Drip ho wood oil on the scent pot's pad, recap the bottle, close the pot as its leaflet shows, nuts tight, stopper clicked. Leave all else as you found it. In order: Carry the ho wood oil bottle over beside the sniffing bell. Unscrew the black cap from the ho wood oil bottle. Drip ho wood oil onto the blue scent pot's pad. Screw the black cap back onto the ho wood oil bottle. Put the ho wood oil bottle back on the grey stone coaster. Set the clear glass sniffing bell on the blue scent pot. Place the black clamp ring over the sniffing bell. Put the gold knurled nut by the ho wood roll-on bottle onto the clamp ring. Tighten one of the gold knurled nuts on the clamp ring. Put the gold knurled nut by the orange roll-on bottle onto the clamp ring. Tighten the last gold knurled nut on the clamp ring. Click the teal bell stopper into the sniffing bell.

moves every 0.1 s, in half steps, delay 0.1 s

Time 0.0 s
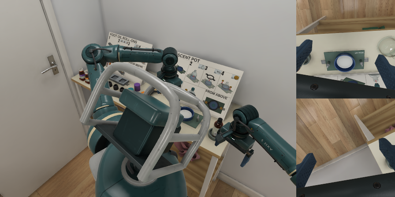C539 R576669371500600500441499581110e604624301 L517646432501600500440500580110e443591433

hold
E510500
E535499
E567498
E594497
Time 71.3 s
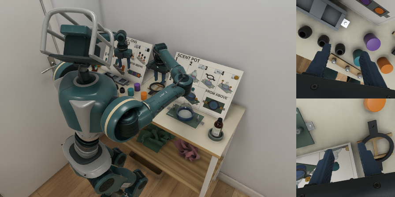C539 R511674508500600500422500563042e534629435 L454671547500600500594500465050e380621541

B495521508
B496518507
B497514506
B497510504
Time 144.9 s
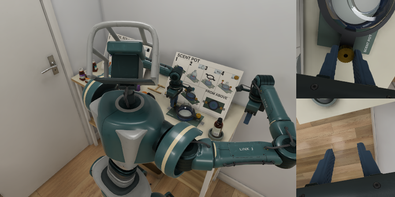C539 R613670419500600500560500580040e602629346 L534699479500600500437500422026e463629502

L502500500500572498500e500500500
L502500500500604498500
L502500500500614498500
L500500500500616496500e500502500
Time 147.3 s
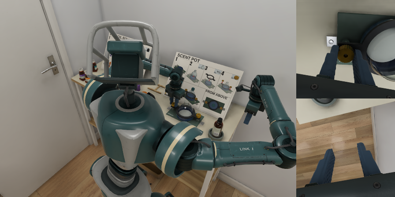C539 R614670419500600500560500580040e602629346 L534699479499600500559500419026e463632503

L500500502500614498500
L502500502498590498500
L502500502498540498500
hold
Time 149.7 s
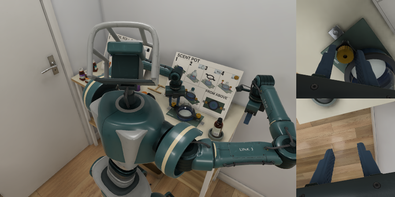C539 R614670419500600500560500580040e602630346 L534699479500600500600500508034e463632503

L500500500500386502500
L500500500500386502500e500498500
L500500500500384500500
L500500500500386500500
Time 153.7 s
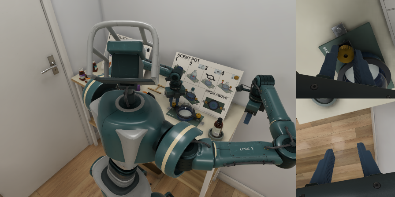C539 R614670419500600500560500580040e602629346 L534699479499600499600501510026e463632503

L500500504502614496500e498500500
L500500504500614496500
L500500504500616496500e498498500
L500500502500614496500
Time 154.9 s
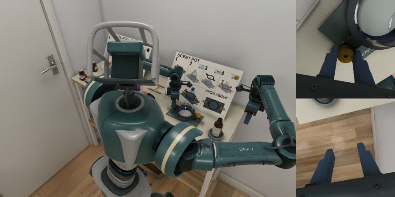C539 R614670419500600500560500580040e602630346 L534699479500600500490500400026e463632503

L500500500
hold
L500500498500482500500
L500500500500436500500
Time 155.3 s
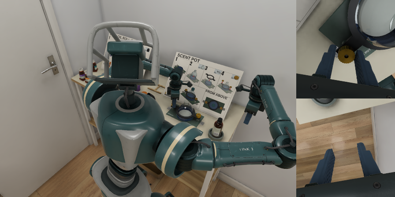C539 R614670419500600500560500580040e602630346 L534699479500600500490500400033e463632503

L500500500500400500500
L500500500500386502500e500498500
L500500500500388502500
L500500500500386502500
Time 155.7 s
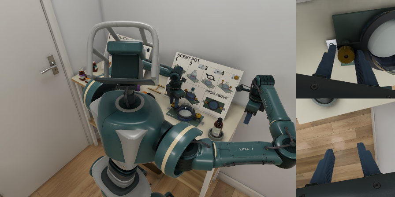C539 R614670419500600500560500580040e602629346 L534699479500600500562500422033e462633503

L500500500500386502500e500500500
L500500500500386502500
L500500500500388502500e500498500
L500500500500386502500
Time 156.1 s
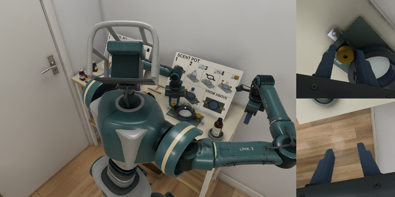C539 R614670419500600500560500580040e602629346 L534699479500600500600500497033e462633503

Re500500502 L500500500500386502500e502494500
L500500500500386502500
L500498500500386502500
L500500500500388502500e498496500
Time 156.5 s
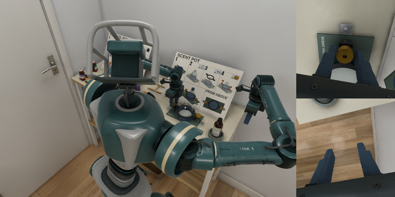C539 R614670419500600500560500580040e602629346 L534699479500600500566500575033e463632503

L500500500500386502500
L500500498500384502500
L500500500500386500500
L500502500500386500500e500498500
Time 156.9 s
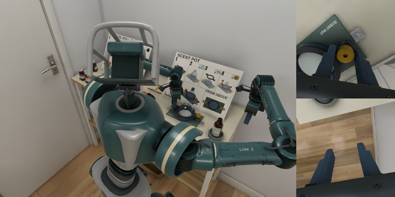C539 R614670419500600500560500580040e602630346 L534699479500600500485500599033e463632503

L500500500500386502500
L500500500500386502500
L500500500500388502500e500498500
L500500500498384500500
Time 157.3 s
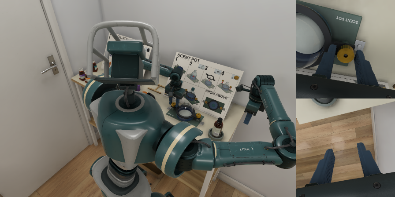C539 R614670419500600500560500580040e602630346 L534699479500600500415500552033e463632503

L500500500500384500500e498496500
L500502500500386502500
L502500500500388502500
L500498500500386502500e500496500
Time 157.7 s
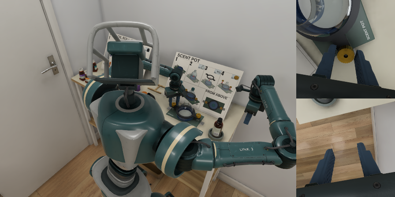C539 R614670419500600500560500580040e602630346 L534699479500600500406500467033e463632503

L498500500500404500484
L500500500500448500500
hold
hold
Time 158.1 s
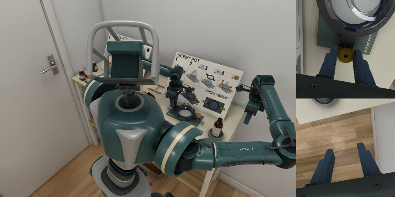C539 R613670419500600500560500580040e602629346 L534699479500600500437500422026e462631503

L502500500500518500500
L502500500500564498500
L502500500500600498500e498494500
L502500500500612498500
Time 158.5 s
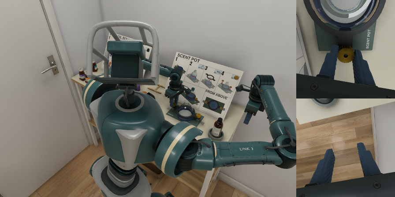C539 R614670419500600500560500580040e602629346 L534699479500600500416500446026e462632503

L502500500500614498500
L500500500500614498500
L500500500500616496500e500500500
L500500500500614496500
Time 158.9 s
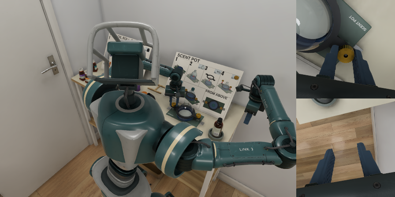C539 R614670419500600500560500580040e602630346 L534699479499600500405499530026e463632503

L500500500500616498500
L500500500498614498500e498498500
L500500500498614498500
L498500500500612498500
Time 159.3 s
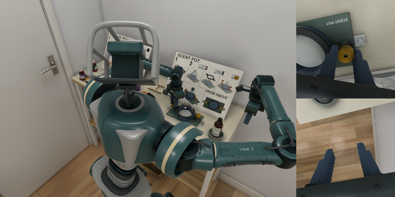C539 R614670419500600500560500580040e602630346 L534699479499600500463499593026e463632503

L498500500498614496500e498498500
L498500502498616498500
L498500502500614498500
L498500502500614498500
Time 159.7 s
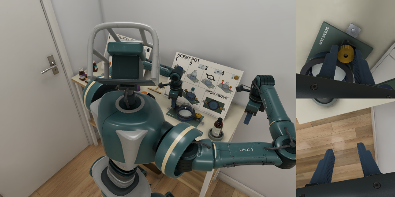C539 R614670419500600500560500580040e602630346 L534699479500600500547500588026e463632503

L498500502500614498500e500498500
L498500502500616498500
L500500504500614498500
L500500504500614498500e500502500
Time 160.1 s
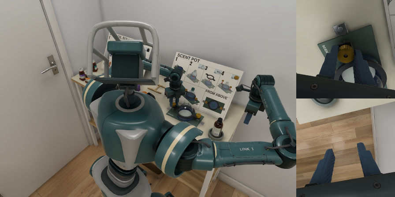C539 R614670419500600500560500580040e602629346 L534699479500600499598500520026e463632503

L500500504502614498500
L500500504502614496500e498496500
L500500504500612496500
L500500504500614496500
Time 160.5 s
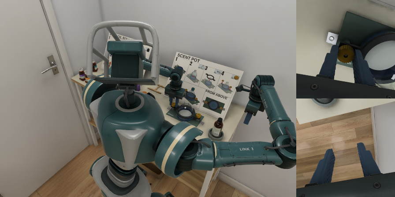C539 R614670419500600500560500580040e602629346 L534699479499600500578501437026e463632503

L502500504500612496500e498498500
L502500502500612496500
L502500502500596496500
L502500502498552498500
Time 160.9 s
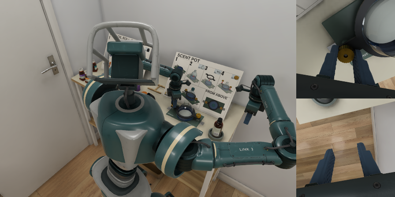C539 R614670419500600500560500580040e602630346 L534699479499600501504501400026e463632503

L502500502498514498500
hold
hold
L500500500500500500500
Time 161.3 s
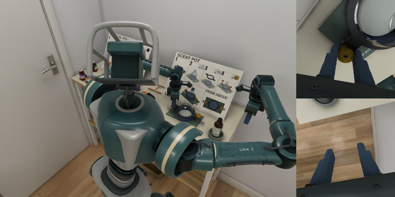C539 R614670419500600500560500580040e602630346 L534699479499600500490500401026e463633503

hold
hold
hold
L500500500500500500510
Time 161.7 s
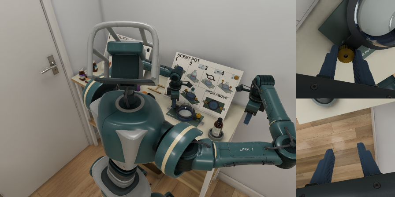C539 R614670419500600500560500580040e602630346 L534699479499600500489500401026e463633503

L500500500500500500507
hold
hold
L500500500500488500500
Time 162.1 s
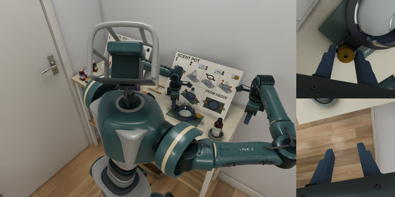C539 R614670419500600500560500580040e602630346 L534699479499600501489500401033e463633503

L502500500498446500500
L502500502498406500500
L500500502500392500500e498498500
L500500500500390502500
